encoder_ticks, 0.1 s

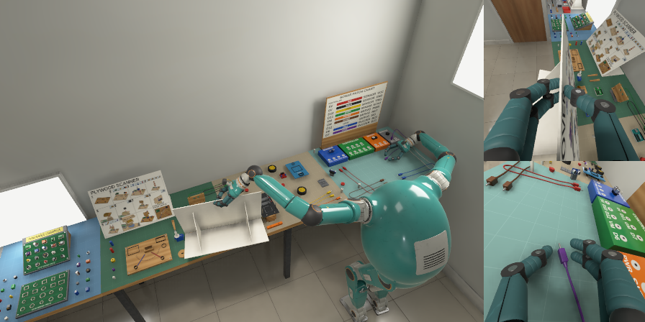R joints 58 74 -32 54 138 -90 -32, 539 -394 850, 9 85 -51, 94 11 34, 27, tips 0 -27 148, 12 17 147, -12 17 147. L joints 81 134 -54 72 -103 73 -40, 288 850 1216, 16 77 -62, 98 -19 2, 0, tips 0 6 144, 12 -10 145, -12 -5 146. Torso joints 398. Base. Camera -693 980 2305, 73 -20 -66, -33 -94 -8
2710,2888,1688,2664,3620,1025,1688,27,0,-27,148,12,17,147,-12,17,147,2969,3577,1439,2866,876,2881,1595,0,0,6,144,12,-10,145,-12,-5,146,398,0,0,2048

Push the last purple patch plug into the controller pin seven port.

2708,2883,1687,2658,3618,1025,1682,19,0,-19,146,12,17,147,-12,17,147,2968,3577,1440,2867,876,2882,1595,0,0,-20,128,12,8,135,-12,24,127,398,0,0,2048
